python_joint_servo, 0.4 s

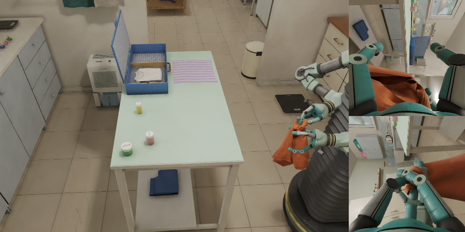R joints 40 34 -99 141 -7 -106 -37, 400 -46 917, 91 34 -24, -37 40 -84, 19, tips 0 10 140, 1 -17 141, 23 8 135. L joints 20 27 -78 121 -32 -80 -49, 446 16 873, 96 -27 -10, 22 46 86, 110, tips 0 63 147, 55 -32 147, -54 -31 146. Torso joints 376. Base. Camera 1054 952 1855, -2 -75 -66, -100 4 -1
right.servo_j([0.696, 0.600, -1.726, 2.468, -0.124, -1.849, -0.642])
right.gripper.move(0.019)
right.move_thumb(0.000, 0.010, 0.140)
right.move_index(0.001, -0.017, 0.141)
right.move_middle(0.023, 0.008, 0.135)
left.servo_j([0.356, 0.464, -1.353, 2.113, -0.555, -1.388, -0.855])
left.gripper.move(0.110)
left.move_thumb(0.000, 0.063, 0.147)
left.move_index(0.055, -0.032, 0.147)
left.move_middle(-0.054, -0.031, 0.146)
torso.move(0.376)
base.move(0.000, 0.000, 0.000)

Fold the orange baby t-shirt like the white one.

right.servo_j([0.715, 0.604, -1.717, 2.452, -0.110, -1.825, -0.640])
right.gripper.move(0.052)
right.move_thumb(0.000, 0.026, 0.125)
right.move_index(-0.034, -0.020, 0.109)
right.move_middle(0.032, -0.019, 0.115)
left.servo_j([0.362, 0.464, -1.350, 2.107, -0.550, -1.381, -0.855])
left.move_index(0.056, -0.032, 0.146)
left.move_middle(-0.054, -0.031, 0.147)
